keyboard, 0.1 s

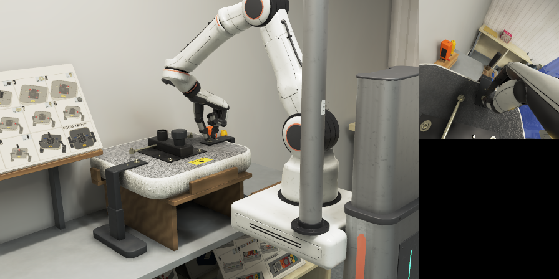R -13 463 1712, 0 100 8, 83 -5 55, 0, tips 21 53 177, 23 81 178, 10 62 96, -14 58 85, -30 57 77. Base. Camera 748, -1 27 96, 100 3 0

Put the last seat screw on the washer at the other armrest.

> f1
